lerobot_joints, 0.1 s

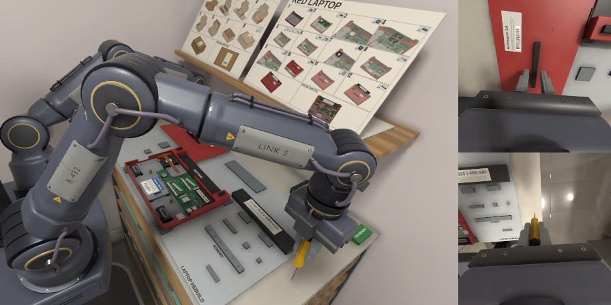R joints 0 28 -44 67 4 79 -39, 464 -495 203, 1 0 -100, 1 -100 0, 16. L joints -8 56 -22 55 -2 69 -93, 632 249 61, 0 0 -100, -100 -1 0, 23. Torso joints 457. Base. Camera 134 -632 620, 53 64 -55, 81 -58 10
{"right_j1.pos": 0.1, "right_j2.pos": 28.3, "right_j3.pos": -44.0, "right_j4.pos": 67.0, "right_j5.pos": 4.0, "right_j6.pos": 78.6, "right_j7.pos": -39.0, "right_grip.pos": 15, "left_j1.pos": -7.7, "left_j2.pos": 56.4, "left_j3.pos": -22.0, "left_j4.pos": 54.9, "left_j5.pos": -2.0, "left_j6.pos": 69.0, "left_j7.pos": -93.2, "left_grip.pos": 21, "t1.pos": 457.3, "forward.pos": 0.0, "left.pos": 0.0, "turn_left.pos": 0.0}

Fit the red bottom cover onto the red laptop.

{"right_j1.pos": 0.1, "right_j2.pos": 28.3, "right_j3.pos": -44.0, "right_j4.pos": 67.0, "right_j5.pos": 4.0, "right_j6.pos": 78.6, "right_j7.pos": -39.0, "right_grip.pos": 0, "left_j1.pos": -7.2, "left_j2.pos": 57.4, "left_j3.pos": -21.7, "left_j4.pos": 56.1, "left_j5.pos": -2.0, "left_j6.pos": 66.8, "left_j7.pos": -93.2, "left_grip.pos": 21, "t1.pos": 457.3, "forward.pos": 0.0, "left.pos": -0.1, "turn_left.pos": 0.0}
